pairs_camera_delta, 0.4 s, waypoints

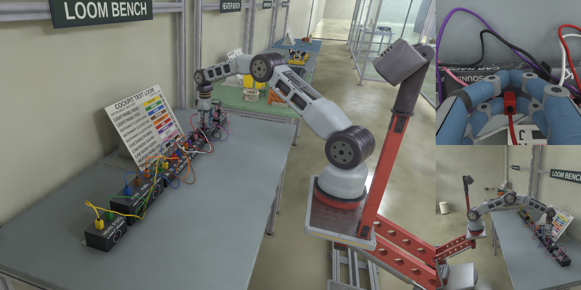R -62 -100 1555, 1 90 43, -33 40 -85, 0, tips 18 -4 147, 18 6 147, -18 13 146, -18 -11 146. Base. Camera 679, 4 -90 -44

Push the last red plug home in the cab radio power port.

position x=+0 y=-4 z=-2 rotation rx=-0.1 ry=-0.2 rz=+0.4 grip=+1 thumb thumb_x=+0 thumb_y=+25 thumb_z=-15 index index_x=+0 index_y=-36 index_z=-25 middle middle_x=+0 middle_y=-33 middle_z=-19 ring ring_x=+0 ring_y=+34 ring_z=-21 | base forward=+0 left=-1 turn_left=+0.0
